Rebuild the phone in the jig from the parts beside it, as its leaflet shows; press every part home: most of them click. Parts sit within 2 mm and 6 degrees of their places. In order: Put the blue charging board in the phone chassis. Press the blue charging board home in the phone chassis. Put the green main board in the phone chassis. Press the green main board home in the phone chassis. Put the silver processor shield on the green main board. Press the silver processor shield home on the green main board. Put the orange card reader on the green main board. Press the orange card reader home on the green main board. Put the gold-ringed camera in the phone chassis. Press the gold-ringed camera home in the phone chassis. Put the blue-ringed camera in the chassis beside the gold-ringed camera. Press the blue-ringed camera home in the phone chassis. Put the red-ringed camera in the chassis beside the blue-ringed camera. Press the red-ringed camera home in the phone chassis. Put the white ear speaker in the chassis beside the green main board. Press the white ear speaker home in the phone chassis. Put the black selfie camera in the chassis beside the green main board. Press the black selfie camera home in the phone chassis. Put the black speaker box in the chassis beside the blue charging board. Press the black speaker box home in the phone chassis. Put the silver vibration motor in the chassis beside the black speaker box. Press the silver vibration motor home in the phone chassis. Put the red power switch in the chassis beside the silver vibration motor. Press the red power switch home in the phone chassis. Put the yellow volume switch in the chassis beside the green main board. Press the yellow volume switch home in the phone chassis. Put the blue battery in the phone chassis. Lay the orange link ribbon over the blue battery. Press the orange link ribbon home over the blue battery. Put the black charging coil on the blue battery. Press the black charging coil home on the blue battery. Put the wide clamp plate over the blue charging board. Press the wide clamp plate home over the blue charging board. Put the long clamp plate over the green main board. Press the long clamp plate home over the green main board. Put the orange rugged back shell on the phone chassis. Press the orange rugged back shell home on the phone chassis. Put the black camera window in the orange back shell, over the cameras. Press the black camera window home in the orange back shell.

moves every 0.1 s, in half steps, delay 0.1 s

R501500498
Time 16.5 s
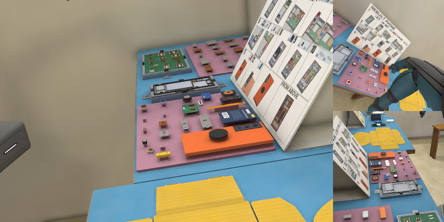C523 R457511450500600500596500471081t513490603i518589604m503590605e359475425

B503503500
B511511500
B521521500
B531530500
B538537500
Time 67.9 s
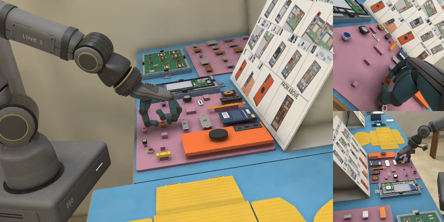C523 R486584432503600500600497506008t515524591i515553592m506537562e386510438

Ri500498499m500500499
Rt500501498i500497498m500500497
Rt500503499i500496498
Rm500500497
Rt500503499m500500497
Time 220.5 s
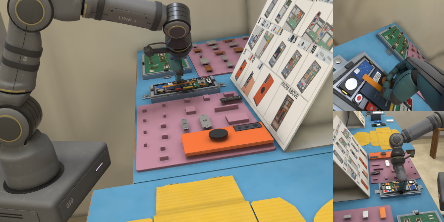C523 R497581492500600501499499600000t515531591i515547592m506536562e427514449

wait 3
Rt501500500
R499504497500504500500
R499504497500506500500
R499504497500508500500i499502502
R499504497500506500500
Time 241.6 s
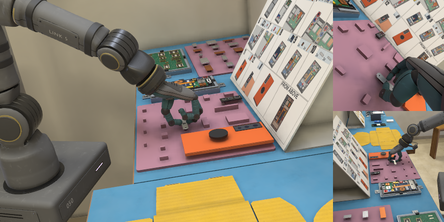C523 R498584428501600500600499506001t515529590i515548591m505536560e401508444

R501494498
R501488498
R500480500
R501474503
R504464516
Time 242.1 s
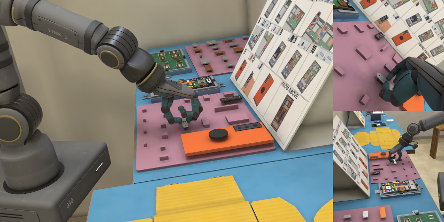C523 R498582428501600500600499507001t515529590i515549592m505536559e401508444

R507456539
R512454574
R518460605
R522476626
R523492636
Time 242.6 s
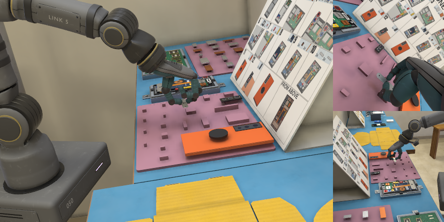C523 R499574438501600500600499506001t515529590i515549592m505536559e398508445

R522506638
R523512639
R523516639
R524516634
R519520615
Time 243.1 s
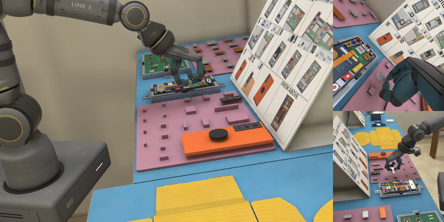C523 R505574466501600499600499506001t515529590i515549592m505536559e404508448

R515522590
R507516555
hold
R502502508
hold
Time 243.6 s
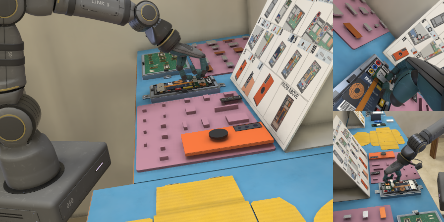C523 R508578484501600500600499506001t515529590i515549592m505536559e412509450

hold
hold
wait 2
R500500496
hold
hold
